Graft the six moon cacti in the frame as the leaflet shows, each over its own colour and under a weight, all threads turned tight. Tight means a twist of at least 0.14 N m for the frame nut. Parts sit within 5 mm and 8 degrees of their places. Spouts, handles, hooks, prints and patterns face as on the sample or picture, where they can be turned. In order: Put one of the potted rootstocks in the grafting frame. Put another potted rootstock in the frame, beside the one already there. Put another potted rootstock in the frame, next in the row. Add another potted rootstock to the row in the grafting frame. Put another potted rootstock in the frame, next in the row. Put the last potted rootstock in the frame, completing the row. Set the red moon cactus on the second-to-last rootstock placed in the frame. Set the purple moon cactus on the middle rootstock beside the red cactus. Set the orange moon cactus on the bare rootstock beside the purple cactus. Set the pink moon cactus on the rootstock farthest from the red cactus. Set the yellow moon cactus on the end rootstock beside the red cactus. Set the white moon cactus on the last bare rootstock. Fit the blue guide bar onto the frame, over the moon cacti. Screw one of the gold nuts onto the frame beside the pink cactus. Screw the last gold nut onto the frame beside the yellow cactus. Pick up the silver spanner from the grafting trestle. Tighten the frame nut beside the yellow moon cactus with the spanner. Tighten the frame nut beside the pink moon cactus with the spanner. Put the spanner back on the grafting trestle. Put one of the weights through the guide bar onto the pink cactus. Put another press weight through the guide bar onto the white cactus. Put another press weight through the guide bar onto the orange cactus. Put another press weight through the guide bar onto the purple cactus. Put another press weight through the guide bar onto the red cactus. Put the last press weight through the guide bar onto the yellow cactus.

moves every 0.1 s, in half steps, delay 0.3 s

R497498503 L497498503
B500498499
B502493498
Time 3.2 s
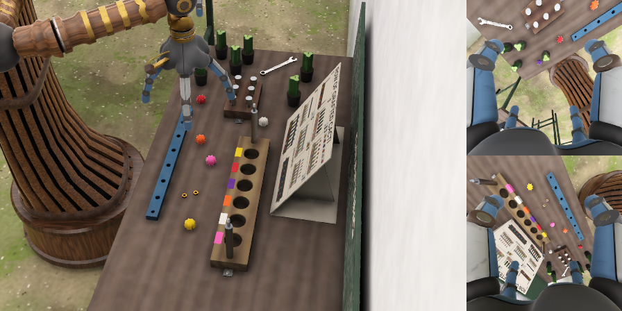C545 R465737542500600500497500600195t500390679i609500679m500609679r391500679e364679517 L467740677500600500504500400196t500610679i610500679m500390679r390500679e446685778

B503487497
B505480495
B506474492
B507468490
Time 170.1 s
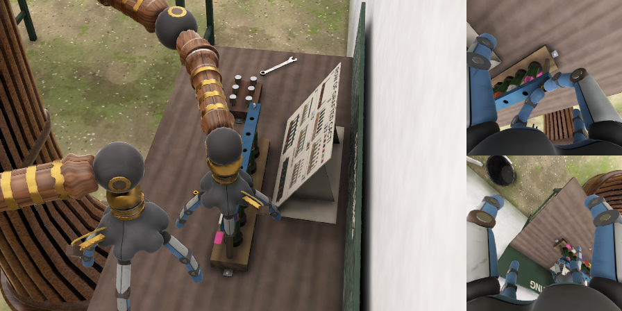C545 R449737411500600500517500598195t500390679i609500679m500609679r391500679e345679407 L490784478501600509498509400007t500513662i621500674m500487663r379500674e458703571

L497498503500592508500
L499498504500590508500
L499500504502590507500
L497500503502592507500
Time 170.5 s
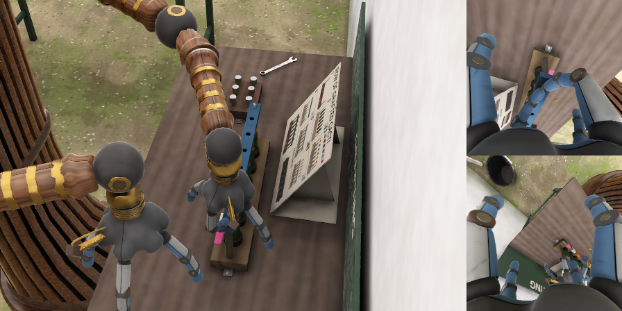C545 R449737411500600500517500598195t500390679i609500679m500609679r391500679e345679407 L490784478502600509434508425007t500513662i621500674m500487663r379500674e458702571

L497498503502592507500
L496498504500590508500
L497498506502590510500
L499500504503590508500
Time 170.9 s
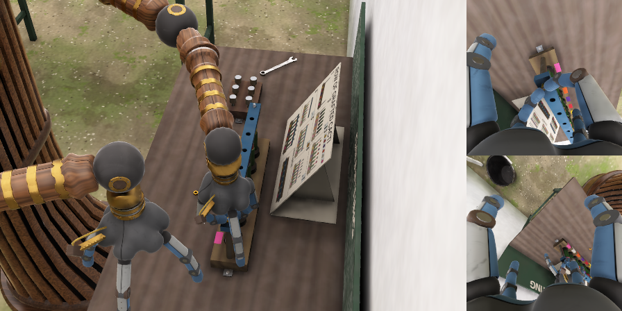C545 R449737411500600500517500598195t500390679i609500679m500609679r391500679e345679407 L490784478502600509401503486007t500513662i621500674m500487662r379500674e458702571

L497500503502584507500
L497498503500576506500m499504498
L496500504502552504500t500499499m500502499
Lt500501500m501500500
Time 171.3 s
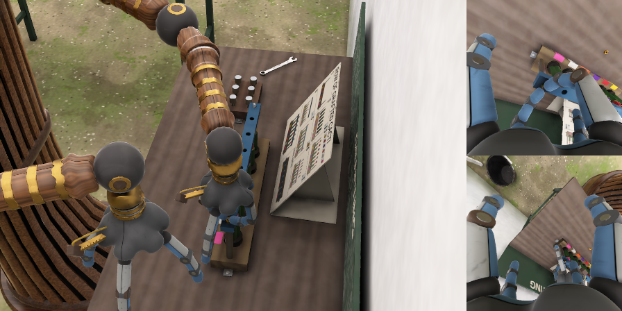C545 R449737411500600500517500598195t500390679i609500679m500609679r391500679e345679407 L490784478501600509415497553007t500513662i621500674m501487662r379500674e458701571

L496498504500504500500m500499500
Lt500502500m500498500
L499498504t500503500m500497500
Lt500504500m500496500
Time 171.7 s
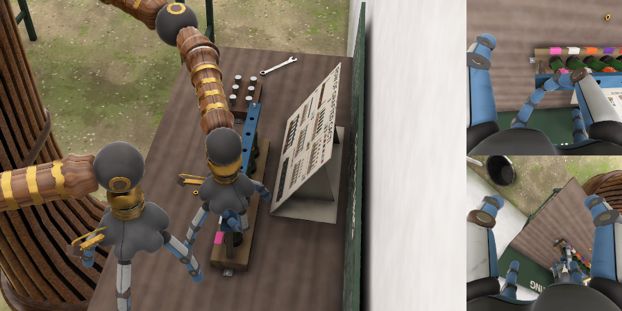C545 R449737411500600500517500598195t500390679i609500679m500609679r391500679e345679407 L490784478502600509442494581007t500514662i621500674m500487662r379500674e458701571

Li507500496m500496500r493500496
L497498503i516500491r484500491
Li518500489m500498501r481500488
Li516500489r484500489
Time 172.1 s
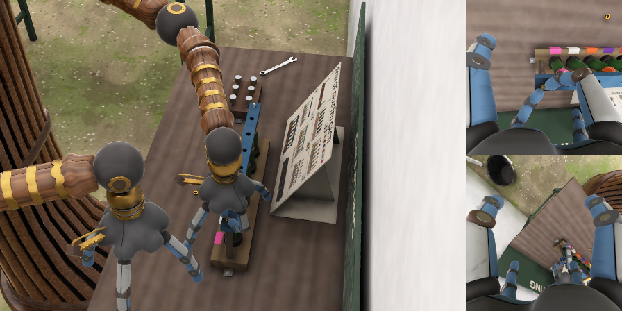C545 R449737411500600500517500598195t500390679i609500679m500609679r391500679e345679407 L490784478502600509442494581013t500517662i621500674m500484662r379500674e458701572

Lt500501501i510500492r490500492
Li506500495r494500495
Li504500497
Lr498500498
